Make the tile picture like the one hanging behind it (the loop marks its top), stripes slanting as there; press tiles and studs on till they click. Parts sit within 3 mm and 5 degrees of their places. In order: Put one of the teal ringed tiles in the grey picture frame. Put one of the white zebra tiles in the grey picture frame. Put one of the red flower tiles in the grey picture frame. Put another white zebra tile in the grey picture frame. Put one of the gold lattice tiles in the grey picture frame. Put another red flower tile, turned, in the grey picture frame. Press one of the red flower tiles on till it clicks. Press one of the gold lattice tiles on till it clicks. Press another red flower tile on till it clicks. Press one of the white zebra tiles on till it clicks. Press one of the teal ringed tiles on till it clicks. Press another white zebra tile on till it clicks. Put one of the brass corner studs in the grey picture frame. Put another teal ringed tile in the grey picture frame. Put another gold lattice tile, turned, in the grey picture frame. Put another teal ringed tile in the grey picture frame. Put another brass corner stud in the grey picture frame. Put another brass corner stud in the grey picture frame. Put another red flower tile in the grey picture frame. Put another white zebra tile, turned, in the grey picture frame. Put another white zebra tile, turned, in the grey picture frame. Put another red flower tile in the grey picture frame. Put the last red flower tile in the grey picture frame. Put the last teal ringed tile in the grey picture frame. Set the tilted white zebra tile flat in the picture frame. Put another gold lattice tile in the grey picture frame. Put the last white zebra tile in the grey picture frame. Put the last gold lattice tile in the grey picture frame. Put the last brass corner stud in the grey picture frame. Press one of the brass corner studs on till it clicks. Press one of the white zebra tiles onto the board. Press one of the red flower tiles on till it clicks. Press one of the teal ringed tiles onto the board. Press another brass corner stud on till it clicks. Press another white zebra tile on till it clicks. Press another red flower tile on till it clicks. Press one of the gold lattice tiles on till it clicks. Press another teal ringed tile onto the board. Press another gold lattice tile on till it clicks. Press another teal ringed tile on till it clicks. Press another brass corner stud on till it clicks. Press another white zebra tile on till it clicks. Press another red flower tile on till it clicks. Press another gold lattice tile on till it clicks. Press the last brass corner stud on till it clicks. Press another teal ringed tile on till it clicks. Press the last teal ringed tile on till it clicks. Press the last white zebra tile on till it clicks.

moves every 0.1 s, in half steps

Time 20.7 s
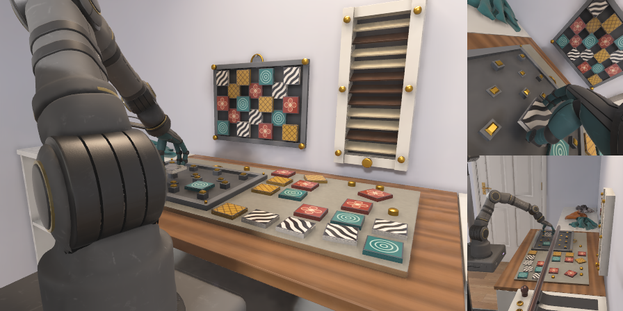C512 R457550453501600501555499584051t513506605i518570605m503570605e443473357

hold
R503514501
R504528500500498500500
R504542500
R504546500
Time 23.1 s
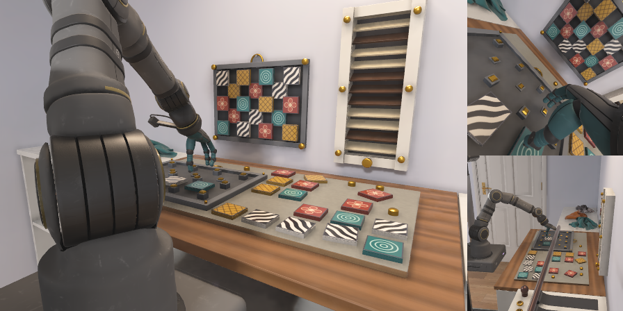C512 R479550452500600501554499584066t513500605i518579605m503579605e453469358

R659498447
R654500437
R648500424
R641500414500502500500
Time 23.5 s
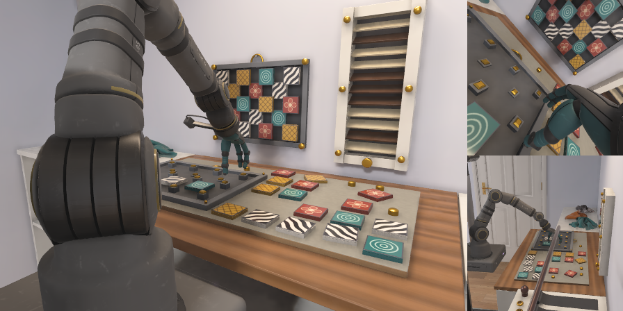C512 R502550443500600501554499584066t513500605i518579605m503579605e465466355

R635500401
R627500394
R618500385
R609500376
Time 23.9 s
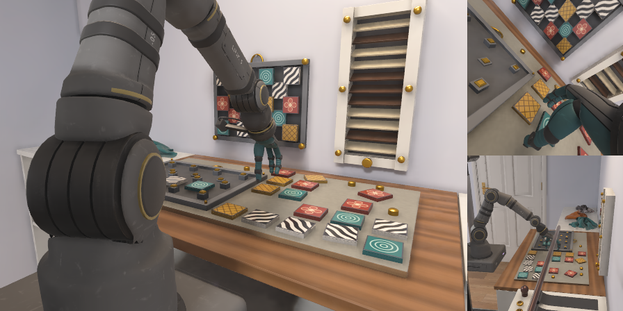C512 R521550429500600501555499584066t513500605i518579605m503579605e475463348

R602502368
R592508366
R576516380
R558524402
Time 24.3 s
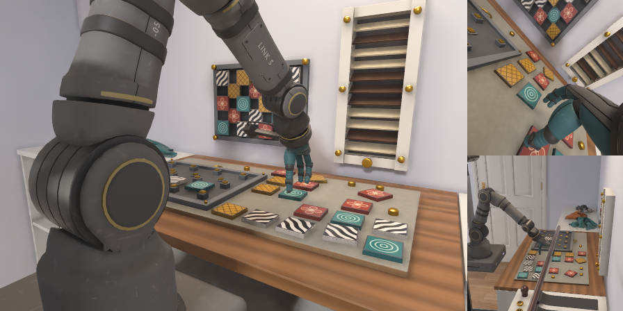C512 R535551410500600501555499584066t513500605i518579605m503579605e480460338

R538522436
R521516464
hold
hold
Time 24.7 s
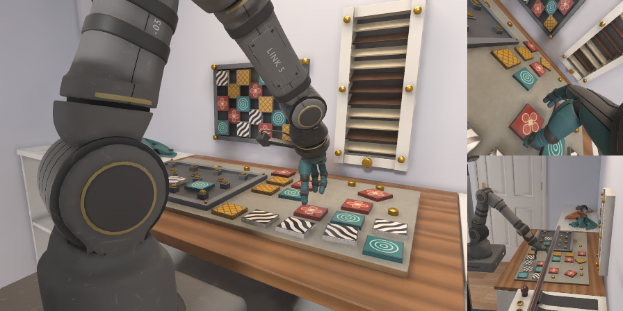C512 R540554402500600501555499584066t513500605i518579605m503579605e482460335

hold
hold
R502518499
R500534500500502500500
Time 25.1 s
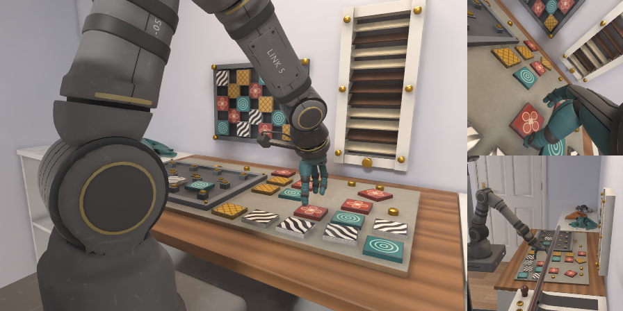C512 R540555402501600501555499584066t513500605i518579605m503579605e482460335

R500546500
R500544500t500503500i500497500m500497500
R500534500t500505500i500495500m500495500
Ri500495500m500495500
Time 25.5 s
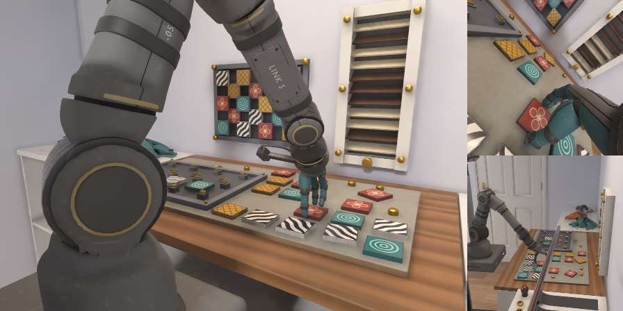C512 R540561402501600501556499583060t513503605i518575605m503575605e486462336

R500510500t500505500i500495500m500495500
R500504500t500505500i500495500m500495500
Ri500495500m500495500
Rt500501500i500499500m500499500
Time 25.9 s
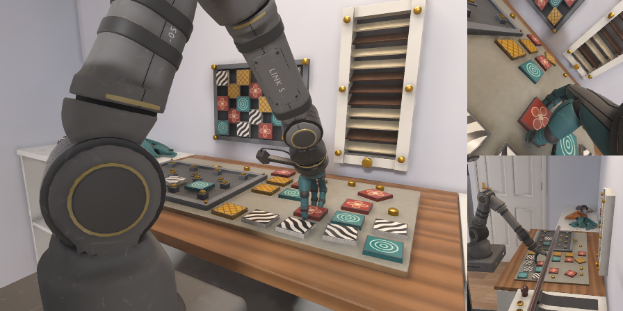C512 R540562402501600501556499583053t513506605i518571605m503571605e488462336

Rt500506500i500497500m500499500
Rt500512500i500494500m500498500
Rt500515499i500491500m500496499
hold
Rt501515499i500491499m500494499
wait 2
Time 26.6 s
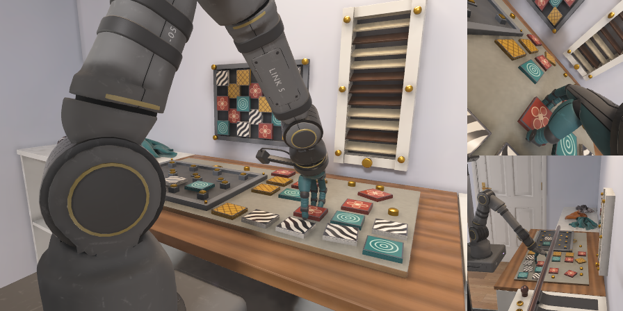C512 R540562402501600501556499583052t513507605i518571605m503571605e488462336

R501474502
R494450507
R474428530
R447426556
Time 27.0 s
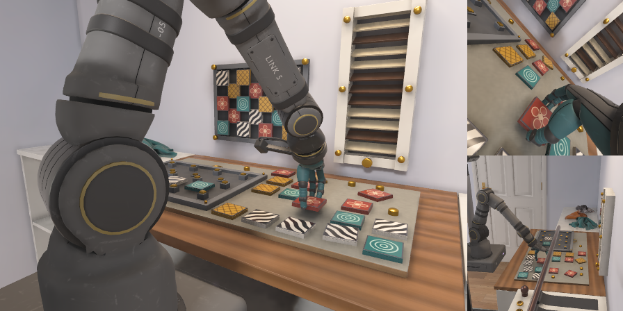C512 R538555403500600501555499583052t513507605i518570605m503571605e483461336

R421444581
R402466597
R392484604500500500500
R384494605
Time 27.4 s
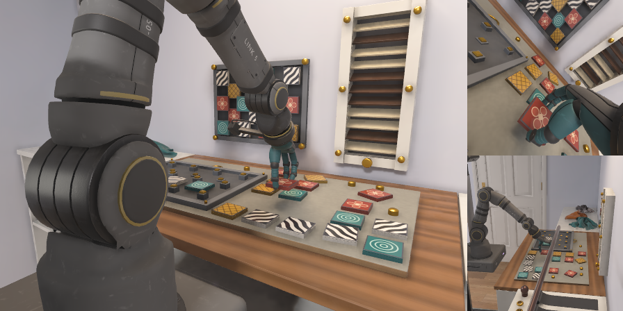C512 R524550417500600500555500583052t513507605i518570605m503571605e476460339

R379498605
R374500603
R372500600
R369500597
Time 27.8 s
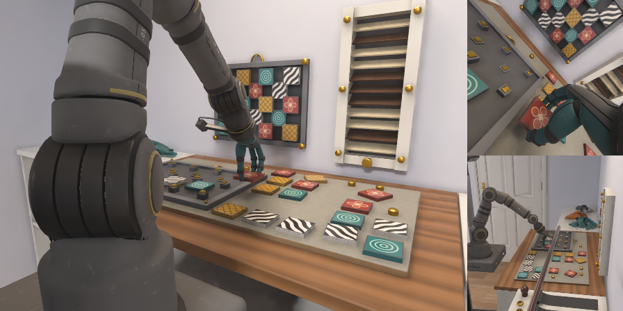C512 R506550432501600500555499583051t513507605i518570605m503571605e470462346

R366500592
R365500588
R363500584e434530547
R363500580e433534545
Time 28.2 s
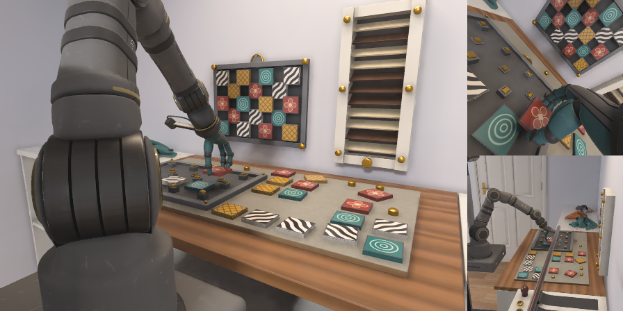C512 R486550445501600500555499583051t513507605i518570605m503571605e461465353

R359500577
R358500573
R355500568
R353502564501498502500
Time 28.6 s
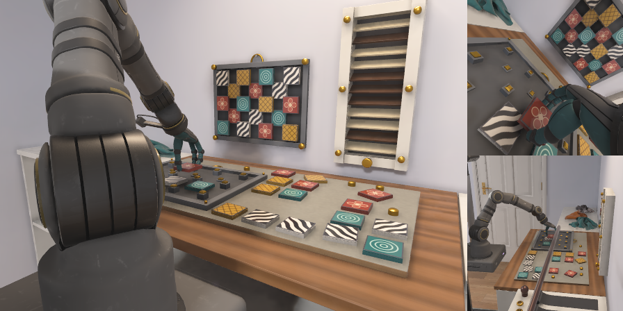C512 R465550456501600500555499583051t513507605i518570605m503571605e451471360

R354502560
R358502556
R374502546
R398500537
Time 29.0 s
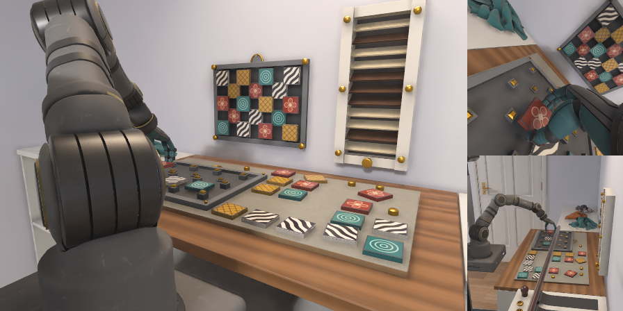C512 R444551464500600500555499584051t513507605i518570605m503571605e443479366

R431500523
hold
hold
hold
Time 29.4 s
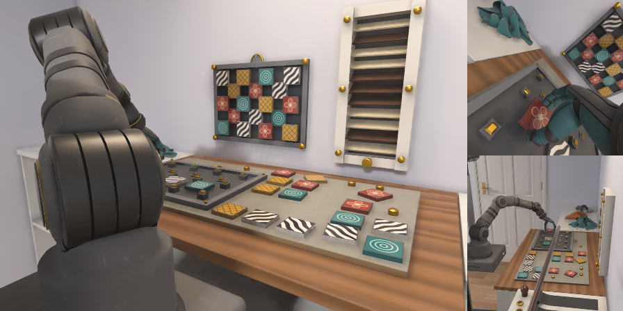C512 R438551466500600501555499584051t513507605i518570605m503571605e440483368

hold
R502498499
R502500499
R504512498
R504528498
R504540498
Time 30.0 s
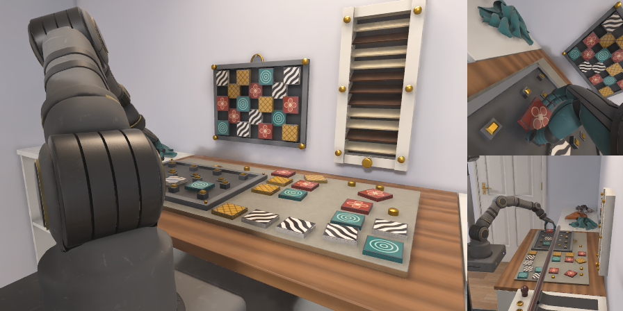C512 R438552466500600501555499584051t513507605i518570605m503571605e440484368

R502544499
R502540499
R502532499
R502520499
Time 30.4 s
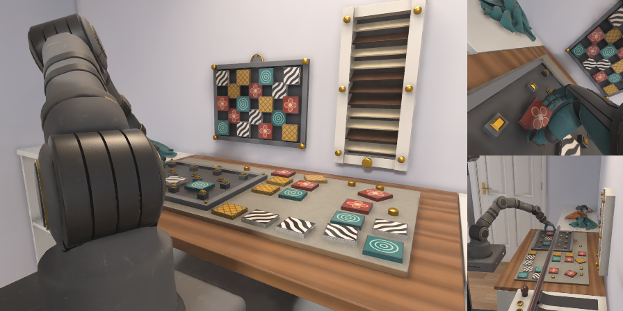C512 R438558466500600501555499584051t513507605i518570605m503571605e439486369

hold
hold
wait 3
Rt501507500i499495500m500498500
R502498499t500499500i500499500m500499500
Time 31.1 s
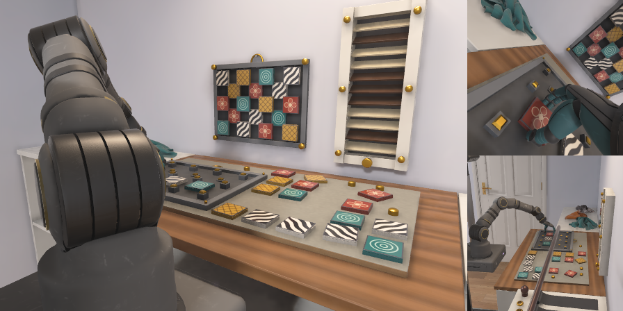C512 R438560466500600501555499584052t513507605i518571605m503571605e439486369

Ri500501500m500501500
R502494499t500499500i500502500m500502500
R504472500t500498500i500502500m500503500
R514450498t500499500i500501500m500501500
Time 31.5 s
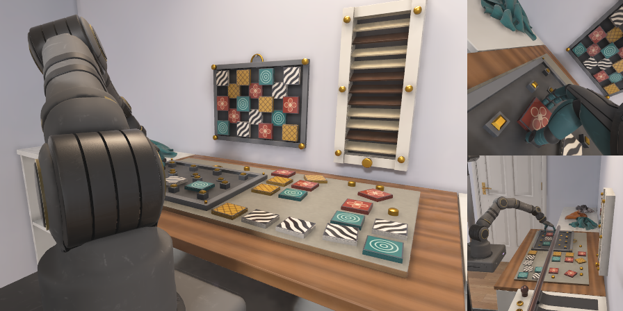C512 R438558466500600501555499584057t513504605i518573605m503574605e439486369

R550438490t500495500i500506500m500505500
R592442479m500505500
R630460470500498500500
R649478463
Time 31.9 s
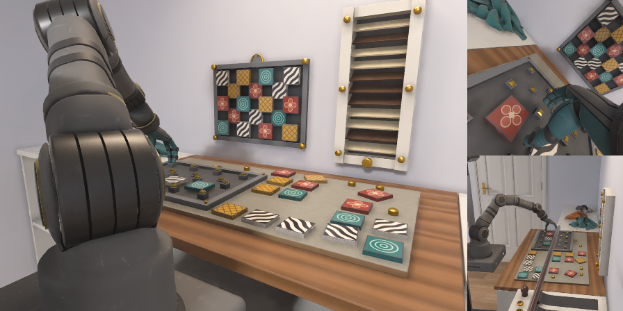C512 R450550464500600501554499584066t513500605i518578605m503578605e444479366

R654490456
R656496451
R655498445
R655500440500498500500
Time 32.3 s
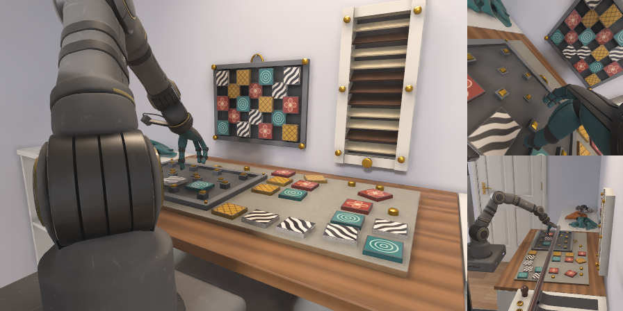C512 R473550457500600501554499584066t513500605i518579605m503579605e453472362

R654500437
R652500433
R650500429
R646500425
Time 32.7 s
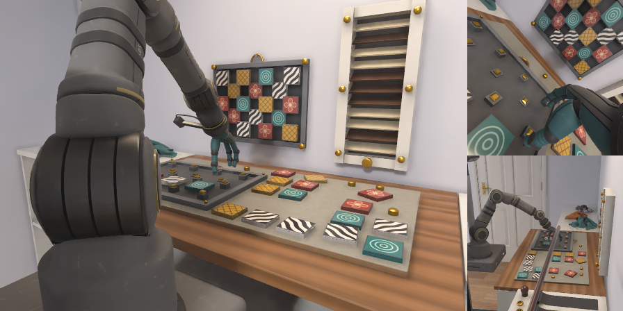C512 R495550447500600501553499585066t513500605i518579605m503579605e464467357

R644500421499498498500
R642500416
R639500410
R637500407500498500500
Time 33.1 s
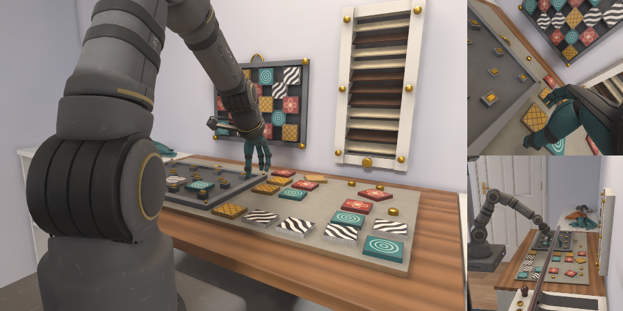C512 R516550435500600501552499585066t513500605i518579605m503579605e474464351

R634498404
R632498400
R630498395
R625498390
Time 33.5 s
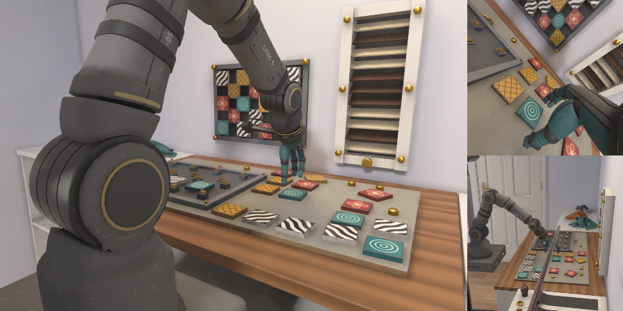C512 R535550421500600501552499586066t513500605i518579605m503579605e483463344

R624498387500498500500
R619500382
R617500381
R612500377
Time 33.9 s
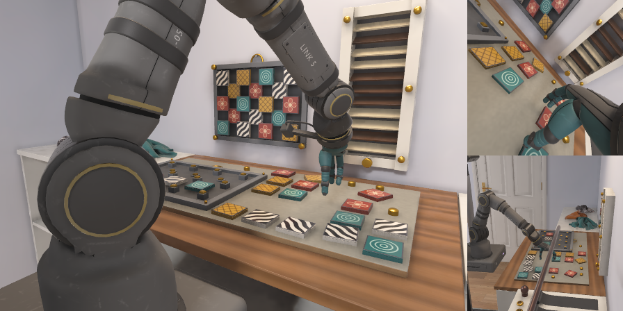C512 R553550404500600501551499586066t513500605i518579605m503579605e490463336

R609504374499498498500
R601508375
R586518391
R567526413500498500500
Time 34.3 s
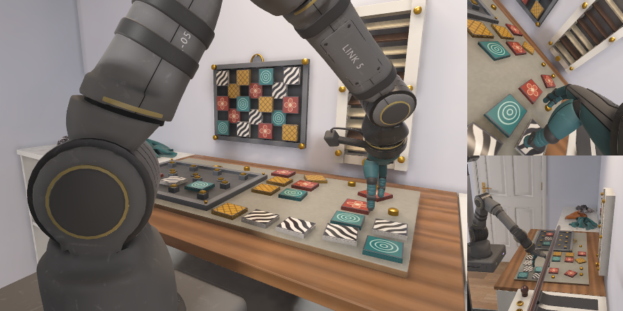C512 R567551387500600501550499586066t513500605i518579605m503579605e497465330

R542522445
R523516469
hold
hold
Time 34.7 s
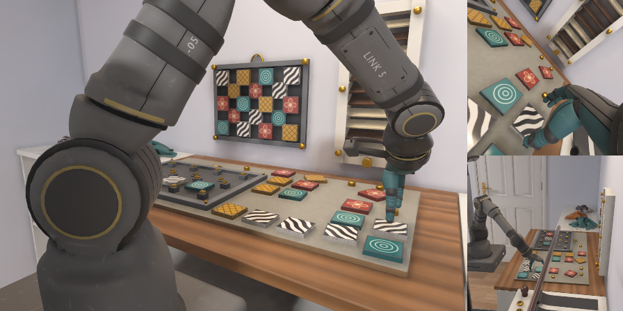C512 R571554381500600501550499587066t513500605i518579605m503579605e500467328

hold
hold
hold
hold
R498500501
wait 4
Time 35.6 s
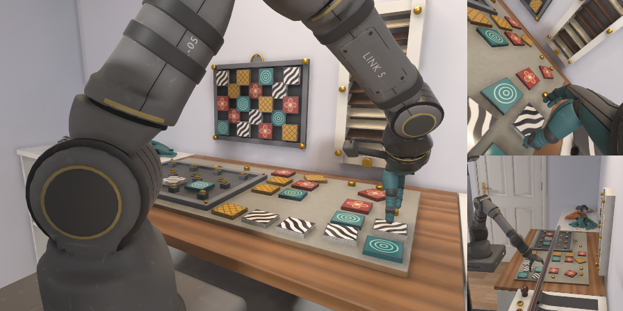C512 R571554381500600501550499587066t513500605i518579605m503579605e500467328

R499518503
R499534503
R499546503
R500546500t500502500i500496500m500497500
